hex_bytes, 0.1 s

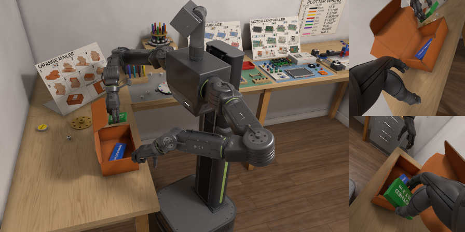R -262 786 1110, 2 100 2, 7 2 -100, 51, tips 13 8 105, 20 72 106, 5 72 105, -9 36 47, -18 35 43. L -110 812 834, -13 99 4, 95 14 -29, 68, tips 13 1 105, 20 -80 105, 5 -79 105, -9 -33 56, -18 -33 50. Base. Camera 1769, 0 57 82, 100 -1 0

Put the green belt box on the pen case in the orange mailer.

7EB90A8417CF76E7878C780080080080080080080080080080080080080080080080080080080080080025E800800800800800800800800800800800800800800800800800800
